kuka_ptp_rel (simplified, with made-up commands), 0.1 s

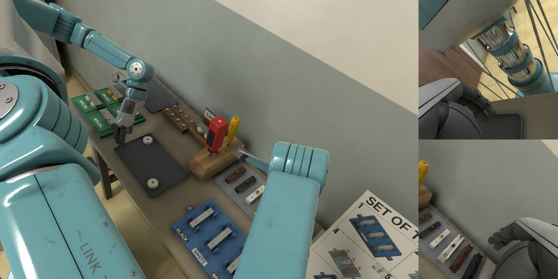R joints 118 100 -114 124 69 -57 29, 405 -440 264, 0 0 -100, 100 0 0, 96, tips 15 -12 123, 21 106 124, 4 106 125. L joints 60 28 -85 94 94 -73 -82, 319 59 61, 0 1 -100, 78 62 1, 44, tips 15 -17 125, 24 -77 126, 6 -77 126. Torso joints 339. Base. Camera 42 -502 706, 56 44 -71, 73 -66 17

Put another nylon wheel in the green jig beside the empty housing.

R: PTP_REL {A1 0.05, A2 0.03, A3 0.08, A4 0.06, A5 0.05, A6 -0.11, A7 -0.01}
L: PTP_REL {A1 -0.81, A2 -2.63, A3 -0.17, A4 0.39, A5 -4.47, A6 4.24, A7 10.00}
